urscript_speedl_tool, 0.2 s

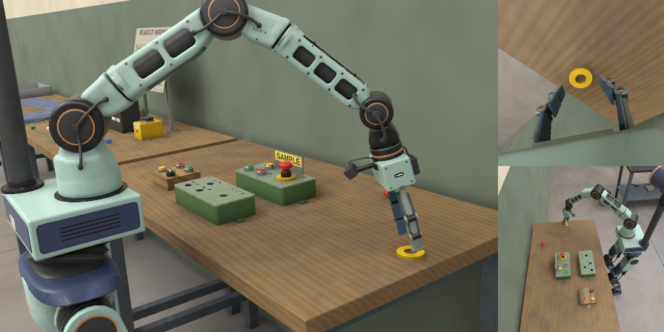R 309 473 1093, 25 97 1, -5 0 100, 80. Base. Camera 522, -2 27 96, 100 7 0

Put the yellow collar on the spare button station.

speedl(in_tool([-0.014, 0.002, 0.013, 0.00, 0.00, 0.00]), a=5)
rq_move(107)
set_base([0.000, 0.000, 0.00])
